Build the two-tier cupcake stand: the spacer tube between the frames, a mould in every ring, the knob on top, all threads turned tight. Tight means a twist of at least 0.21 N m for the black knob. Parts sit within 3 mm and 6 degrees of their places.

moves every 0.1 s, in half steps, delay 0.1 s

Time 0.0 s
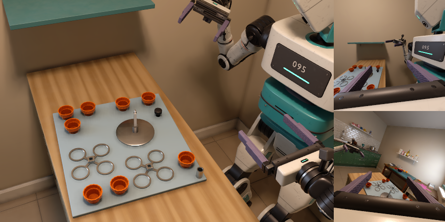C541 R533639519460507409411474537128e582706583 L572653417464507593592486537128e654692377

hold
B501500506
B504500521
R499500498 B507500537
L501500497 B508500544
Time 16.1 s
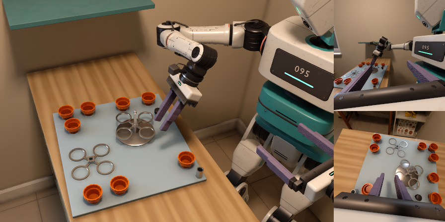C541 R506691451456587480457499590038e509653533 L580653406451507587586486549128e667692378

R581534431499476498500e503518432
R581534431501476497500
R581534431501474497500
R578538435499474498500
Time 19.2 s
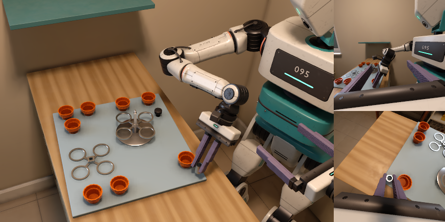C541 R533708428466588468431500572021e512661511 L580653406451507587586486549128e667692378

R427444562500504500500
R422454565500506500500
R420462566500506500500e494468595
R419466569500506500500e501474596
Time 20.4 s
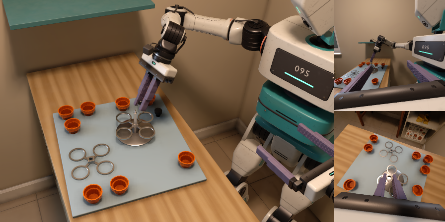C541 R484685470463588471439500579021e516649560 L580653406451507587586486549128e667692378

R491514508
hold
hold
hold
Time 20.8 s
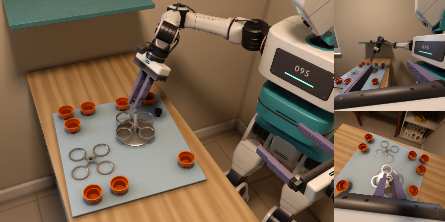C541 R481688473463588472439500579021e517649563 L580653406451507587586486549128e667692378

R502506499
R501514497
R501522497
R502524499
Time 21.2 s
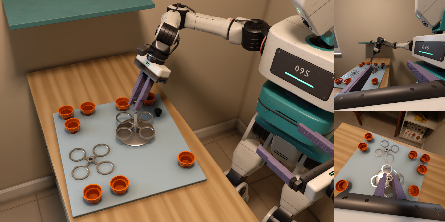C541 R481690472463588472439500579021e517649563 L580653406451507587586486549128e667692378

R501524502
R501524502
R500518500
R499510498
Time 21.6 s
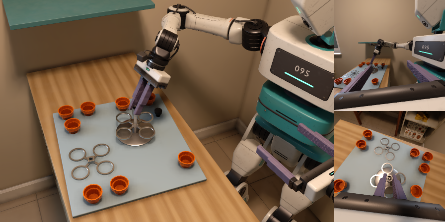C541 R481695472462588472439500580021e518650564 L580653406451507587586486549128e667692378

R500506500
hold
hold
hold
R500508500
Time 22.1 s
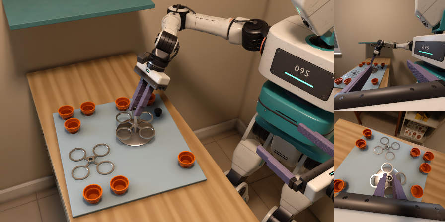C541 R481696472463588472439500579021e518650564 L580653406451507587586486549128e667692378

R500520500
R500532500
R500536500
R500528500
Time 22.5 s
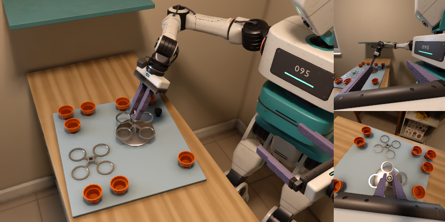C541 R481701472463588472439500579021e518651565 L580653406451507587586486549128e667692378

R500514500500500500510
R500506500
R500504500
hold
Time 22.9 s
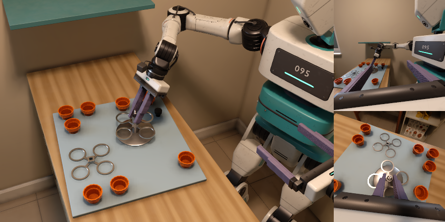C541 R481704472463588472439500579031e519652565 L580653406451507587586486549128e667692378

hold
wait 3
R500464500
R499432503
R494428517500506500500
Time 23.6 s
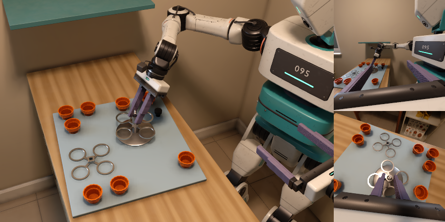C541 R481702472463588472439500580031e519651565 L580653406451507587586486549128e667692378

R483444539500512500539
R469472571499516498500
R459498594500520500500
R457520602500522500500
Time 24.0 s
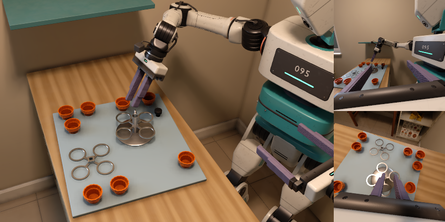C541 R478690481461588474445500584031e521648569 L580653406451507587586486549128e667692378

R459536599500522500500
R465558584500520500500
R472572564500520500500
R486566536500514500500
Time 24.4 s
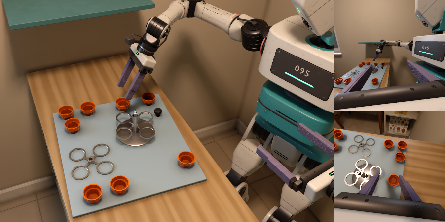C541 R468700503457588481461501592070e532643583 L580653406451507587586486549128e667692378

R496548514501508502500
R499526503
hold
hold
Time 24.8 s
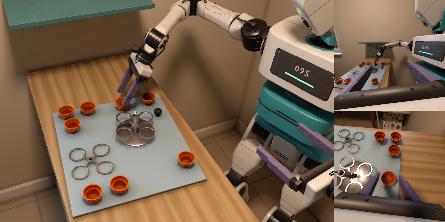C541 R467708507456588484466500594070e533643583 L580653406451507587586486549128e667692378

hold
R501512497
R501524497
R500526500
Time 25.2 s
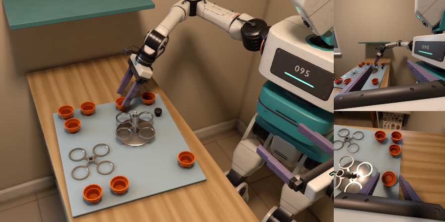C541 R467711506456588484467500594070e532643583 L580653406451507587586486549128e667692378

R500518500502500499484
R500510500
hold
hold
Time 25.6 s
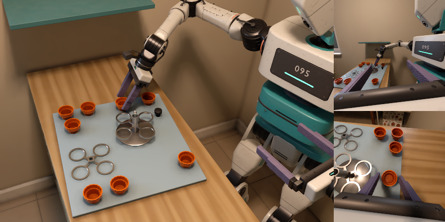C541 R467714506456588485466500594062e531644582 L580653406451507587586486549128e667692378

R500500500
hold
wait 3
R508472493
R519446480
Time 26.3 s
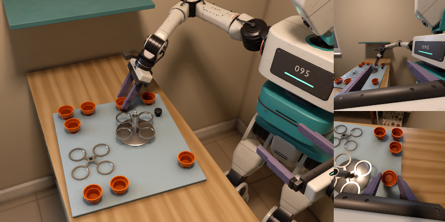C541 R468712506456588485467500594057e532644582 L580653406451507587586486549128e667692378

R542444460
R562456440
R573468429
R573482429
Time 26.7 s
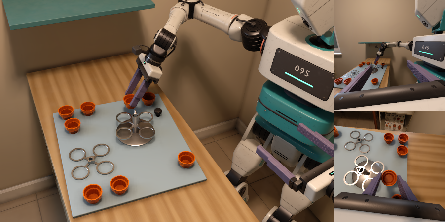C541 R480701494456588485467499594057e527646577 L580653406451507587586486549128e667692378

R562498440e466516455 Le499500498
R548512455
R527526475499500498500
R509536492
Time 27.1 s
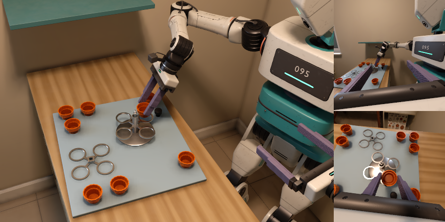C541 R490703484456588485467499594057e521650569 L580653406451507587586486549128e667692378

R502526499
R500510500
hold
hold
R500504500
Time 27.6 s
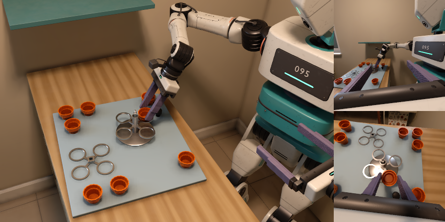C541 R490707484456589485467500594057e521650569 L580653406451507587586486549128e667692378

R500510500498502501508
R500510500
hold
R500502500
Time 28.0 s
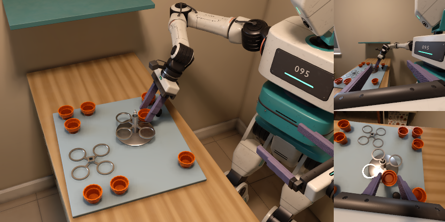C541 R490708484456588484468500595057e521650570 L580653406451507587586486549128e667692378

hold
hold
hold
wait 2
R501470506500502500500
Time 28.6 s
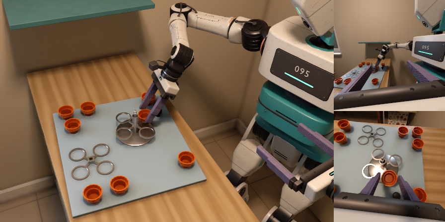C541 R490708484456588484468501595065e521650570 L580653406451507587586486549128e667692378

R501442518500508500506
R501446547500512500500
R501468575500514500500
R502496593500516500500
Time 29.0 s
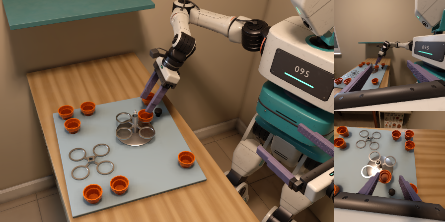C541 R490698494455588488475501597071e526646577 L580653406451507587586486549128e667692378

R503518599502516499500
R503530595502516499500
R503534583500516500500
R503536554500510500500
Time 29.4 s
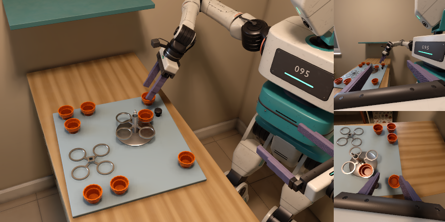C541 R491704514453588493487501599071e542638591 L580653406451507587586486549128e667692378

R501532522502504499500
R500520504502502499500
hold
hold
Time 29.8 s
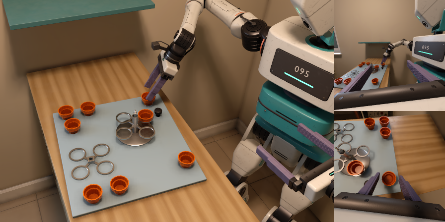C541 R491708517454588495489500599071e543637592 L580653406451507587586486549128e667692378

hold
R500512500
R498526501
R498526501
R500518500500500500484
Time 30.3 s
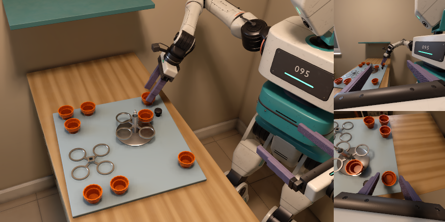C541 R491711517454588495489500599071e543637591 L580653406451507587586486549128e667692378

R502510499
hold
R500502500
hold
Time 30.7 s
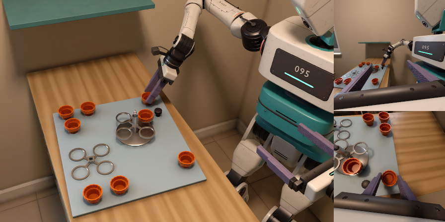C541 R491713517453588495489500599057e542638591 L580653406451507587586486549128e667692378

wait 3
R495476491500504500500
R485452478500510500500
R470450455500516500500
R459460431500520500500
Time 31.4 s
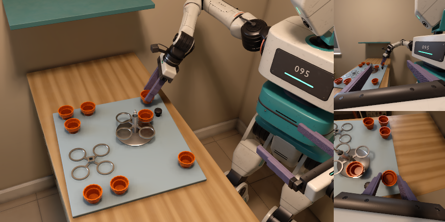C541 R489707513453588497494500600057e536641586 L580653406451507587586486549128e667692378

R451470417500522500500
R448478417500522500500e417542390
R448486417501522502500e431530385
R448492417499522503500
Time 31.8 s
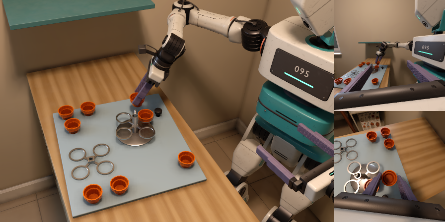C541 R478701496454589505511500599057e518651563 L580653406451507587586486549128e667692378

R460504429499518503500
R471516449499514503500
R484528475
R493534492500502500500
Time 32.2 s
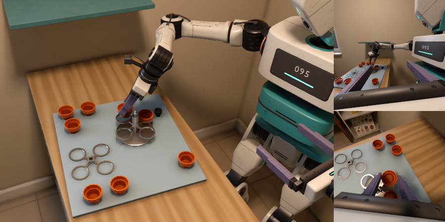C541 R471702483454588511523500597057e512654549 L580653406451507587586486549128e667692378

R500522500
R500508500
hold
hold
